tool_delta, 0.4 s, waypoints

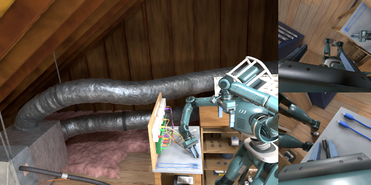R 306 1023 1460, 32 81 -48, -82 -1 -57, 25. L 399 590 1133, 0 100 0, -14 0 99, 110. Base. Camera 1038, -4 32 95, 99 11 0

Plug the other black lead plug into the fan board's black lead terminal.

R499500502500500500475 B500500500
